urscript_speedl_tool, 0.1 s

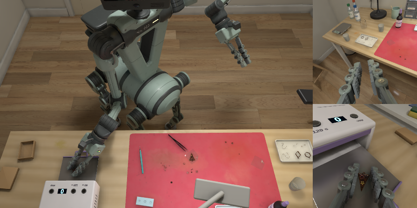R -348 993 354, -62 57 -54, -66 0 75, 24. L 349 772 726, 53 57 -63, -77 0 -64, 16. Camera 1025, -1 83 56, 100 2 0

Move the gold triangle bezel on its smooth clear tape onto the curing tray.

speedl(in_tool([0.000, 0.000, 0.000, 0.00, 0.00, 0.00]), a=5) # right
rq_move(168) # right
speedl(in_tool([0.000, 0.000, 0.000, 0.00, 0.00, 0.00]), a=5) # left
rq_move(221) # left
